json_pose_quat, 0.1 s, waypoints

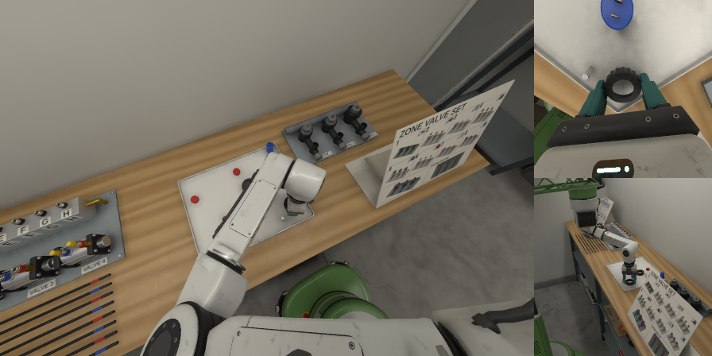R 580 24 34, 0 0 -100, 83 -56 0, 59. Base. Head -28 68. Camera 492 168 629, 33 -18 -93, -47 -88 0
{"arm": {"position": [0.580, 0.024, 0.034], "rotation": [0.000, 0.882, 0.471, 0.001], "gripper": 0.059}, "base": [0.000, 0.000, 0.000], "head": [-0.489, 1.187]}

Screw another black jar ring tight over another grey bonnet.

{"arm": {"position": [0.580, 0.024, 0.076], "gripper": 0.049}, "head": [-0.490, 1.185]}
